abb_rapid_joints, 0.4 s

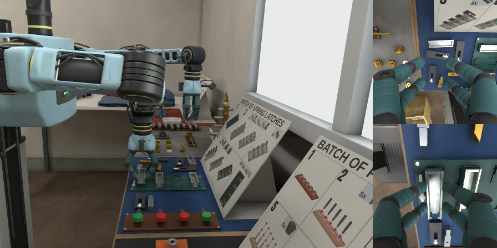R joints 91 16 -112 112 -98 70 -82, 334 1 37, 0 0 -100, 100 0 0, 18, tips 19 -18 130, 19 17 131, -19 17 130, -19 -18 130. L joints 94 45 -88 94 -87 94 -41, 506 198 189, 0 0 -100, 0 -100 0, 29, tips 19 23 131, 19 -23 131, -19 -23 131, -19 23 131. Torso joints 666. Base. Camera 371 -888 419, 11 97 -24, 99 -10 4
T_ROB_R: MoveAbsJ [91.0,15.8,-111.5,112.3,-97.6,70.0,-82.4], vmax, fine, tool0;
T_ROB_R: g_MoveTo 18.4;
T_ROB_R: Set_thumb [18.7,-17.6,130.5];
T_ROB_R: Set_index [18.6,17.0,130.6];
T_ROB_R: Set_middle [-18.6,17.0,130.4];
T_ROB_R: Set_ring [-18.6,-17.7,130.1];
T_ROB_L: MoveAbsJ [93.7,44.6,-88.0,93.9,-87.2,94.4,-40.6], vmax, fine, tool0;
T_ROB_L: g_MoveTo 29.0;
T_ROB_L: Set_thumb [18.6,22.6,130.8];
T_ROB_L: Set_index [18.6,-22.6,131.0];
T_ROB_L: Set_middle [-18.6,-22.6,131.0];
T_ROB_L: Set_ring [-18.6,23.0,131.2];
Set_torso [665.5];
Set_base [0.0,0.0,0.0];

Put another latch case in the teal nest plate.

T_ROB_R: MoveAbsJ [90.6,15.8,-111.9,111.9,-98.0,69.6,-83.1], vmax, fine, tool0;
T_ROB_R: g_MoveTo 3.4;
T_ROB_R: Set_thumb [18.7,-5.1,125.9];
T_ROB_R: Set_index [18.6,-1.4,122.4];
T_ROB_R: Set_middle [-18.6,-1.4,122.5];
T_ROB_R: Set_ring [-18.6,-0.2,122.8];
T_ROB_L: g_MoveTo 29.4;
T_ROB_L: Set_thumb [18.6,22.9,130.8];
T_ROB_L: Set_index [18.6,-22.8,131.1];
T_ROB_L: Set_middle [-18.6,-22.8,131.1];
T_ROB_L: Set_ring [-18.6,23.3,131.4];
Set_base [-0.1,0.0,0.0];
